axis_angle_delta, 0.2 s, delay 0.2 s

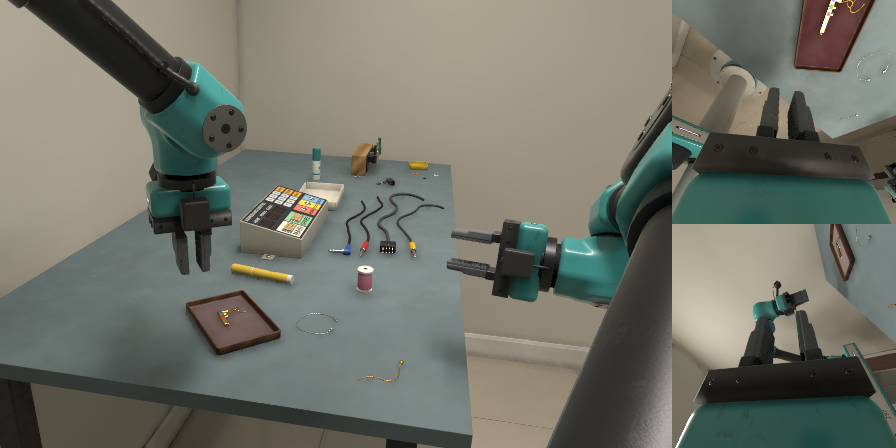R 741 -216 165, 10 99 0, -25 2 -97, 30. L 630 118 146, 0 0 -100, 66 -75 0, 15. Camera 59 -226 437, 91 24 -34, 27 -96 4

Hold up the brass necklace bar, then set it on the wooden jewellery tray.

done
